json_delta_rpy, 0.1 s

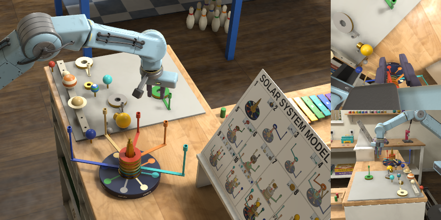R 704 7 157, 7 10 -99, 85 -53 0, 28. Base. Camera 239 -1226 1236, 29 70 -66, 94 -35 4

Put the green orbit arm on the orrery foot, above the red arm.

{"arm": {"position": {"x": 14.4, "y": 14.1, "z": -6.3}, "rotation": {"roll": 1.1, "pitch": -1.0, "yaw": -5.4}}}
